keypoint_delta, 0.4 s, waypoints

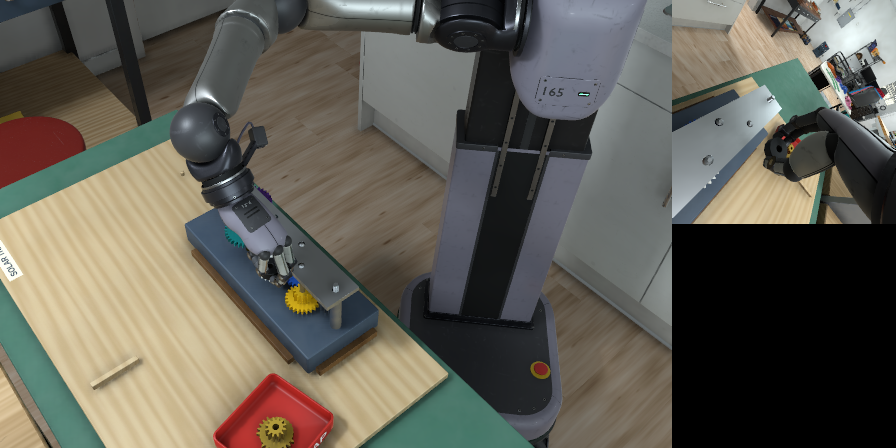R -81 712 578, -1 100 0, 70 1 -71, 21, tips 12 21 104, 20 55 105, 5 55 105, -9 36 47. Base. Camera 1730, 0 74 68, 100 -1 0

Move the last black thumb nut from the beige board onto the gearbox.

R577487480505500477498500522t503527490i498486495m500487494r500499500 B500500500
